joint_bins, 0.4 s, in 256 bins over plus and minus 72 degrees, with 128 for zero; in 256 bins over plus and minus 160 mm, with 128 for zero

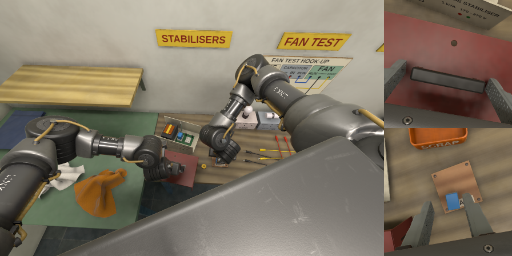R joints 75 19 -134 127 -77 -53 58, 346 -260 106, 30 -17 -94, -52 -85 -1, 40. L joints 70 0 -117 107 -59 -50 -24, 382 -27 106, 34 -23 -91, -56 -83 0, 110. Torso joints 908. Base. Head -22 57. Camera 116 -25 791, 51 -20 -83, -37 -93 0

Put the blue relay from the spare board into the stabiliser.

129 124 124 129 129 128 133 94 128 128 128 128 128 128 128 255 128 128 128 128 128 128
